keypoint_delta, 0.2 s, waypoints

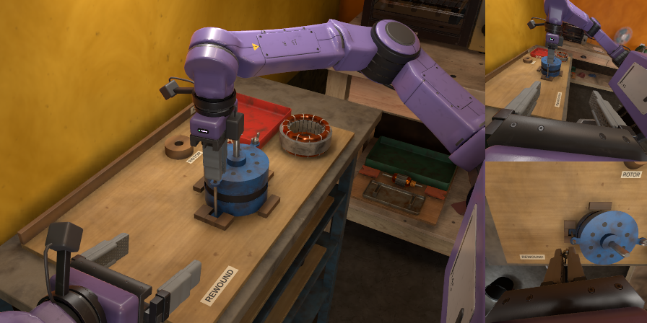R -39 538 725, 0 100 0, 32 0 95, 12. L -98 461 436, 44 28 85, 89 -3 -45, 94. Camera 682, 1 58 81, 100 -2 0

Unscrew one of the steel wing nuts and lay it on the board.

R503524476499500513499500487 L500500500
